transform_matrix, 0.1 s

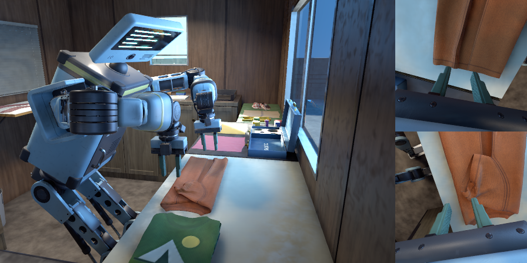R 381 -204 876, 3 0 -100, 100 -5 3, 40. L 479 104 866, 12 -1 -99, -99 6 -12, 40. Base. Camera 605 -1037 1256, -15 95 -27, 99 16 -1
right matrix: 0.053 0.998 0.035 0.381 0.999 -0.053 -0.003 -0.204 -0.002 0.035 -0.999 0.876; gripper: 0.040
left matrix: -0.064 -0.991 0.118 0.479 -0.998 0.064 -0.008 0.104 0.000 -0.118 -0.993 0.866; gripper: 0.040
base: 0.000 0.000 0.000

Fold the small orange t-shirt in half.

right matrix: 0.053 0.999 -0.001 0.384 0.999 -0.053 0.000 -0.204 0.000 -0.001 -1.000 0.889
left matrix: -0.064 -0.995 0.072 0.481 -0.998 0.065 0.003 0.103 -0.007 -0.072 -0.997 0.879
